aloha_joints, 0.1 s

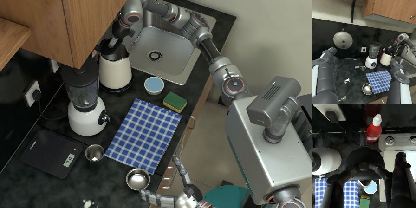R joints 80 86 -44 86 -107 105 -61, 478 -658 1090, 32 -23 -92, -59 -81 -1, 17, tips 0 -19 145, 23 85 143, 0 16 146, -23 85 143. L joints 68 35 -16 121 -100 68 -73, 488 87 1284, 54 -84 -7, -84 -54 7, 126, tips 0 76 145, 23 -74 147, 0 -74 147, -23 -74 147. Torso joints 596. Base. Camera 703 614 2523, -18 -53 -83, -96 27 4
[1.182, 0.610, -0.286, 2.105, -1.752, 1.180, -1.268, 1.00, 0.000, 0.076, 0.145, 0.023, -0.074, 0.147, 0.000, -0.074, 0.147, -0.023, -0.074, 0.147, 1.395, 1.496, -0.774, 1.502, -1.868, 1.841, -1.061, 0.14, 0.000, -0.019, 0.145, 0.023, 0.085, 0.143, 0.000, 0.016, 0.146, -0.023, 0.085, 0.143, 0.596, 0.000, 0.000, 0.000]

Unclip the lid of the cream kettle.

[1.180, 0.611, -0.284, 2.106, -1.750, 1.179, -1.268, 1.00, 0.000, 0.076, 0.145, 0.023, -0.074, 0.147, 0.000, -0.074, 0.147, -0.023, -0.074, 0.147, 1.458, 1.405, -0.753, 1.382, -1.941, 1.948, -1.133, 0.01, 0.000, -0.010, 0.142, 0.023, 0.089, 0.140, 0.000, 0.003, 0.141, -0.023, 0.089, 0.140, 0.596, 0.000, 0.000, 0.000]
